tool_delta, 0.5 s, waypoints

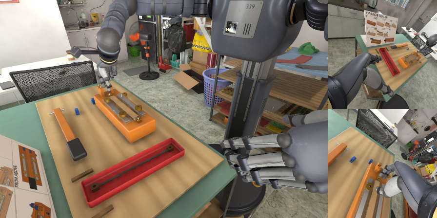R -240 302 654, -1 100 0, -50 -1 86, 32, tips 15 23 125, 24 70 126, 7 70 125, -10 40 66, -21 39 60. L 148 186 213, -19 57 80, 92 -18 34, 96, tips 15 12 123, 21 -106 124, 4 -106 125, -13 -107 122, -28 -104 102. Base. Camera 441, -2 54 84, 100 3 0

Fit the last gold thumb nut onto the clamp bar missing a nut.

R432582510500499461499t500500500i500500500m500500500r500500500l500500500 L501500500500500500500 B500500500
